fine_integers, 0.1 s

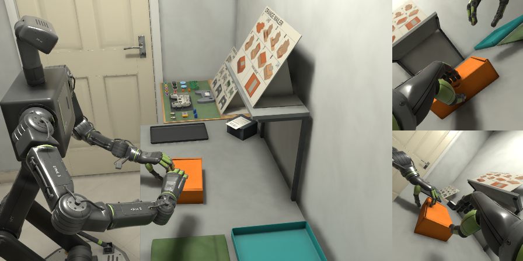R 479 -176 919, 26 67 -70, 20 67 71, 45, tips 15 17 124, 21 77 125, 4 77 125, -12 78 122, -27 80 109. L 450 14 825, 55 -20 -81, -77 27 -58, 41, tips 15 -19 125, 21 -74 126, 4 -75 125, -12 -75 121, -27 -77 109. Base. Camera 422 -1322 1850, 10 85 -52, 99 -13 -1
47924,-17588,91930,4315,27222,11307,4469,1464,1698,12406,2123,7674,12519,405,7660,12484,-1248,7753,12176,-2718,7967,10935,45046,1408,82550,-15608,21999,-7139,4072,1479,-1894,12473,2111,-7444,12571,396,-7489,12543,-1214,-7545,12149,-2748,-7715,10939,0,0,0

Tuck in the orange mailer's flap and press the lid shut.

47939,-17611,91926,4316,27218,11305,4469,1477,1693,12403,2121,7693,12516,409,7722,12479,-1244,7684,12175,-2723,7984,10933,45026,1380,82819,-15622,22012,-7128,4016,1470,-1906,12472,2115,-7437,12573,427,-7386,12527,-1210,-7541,12152,-2745,-7729,10939,-1,12,1
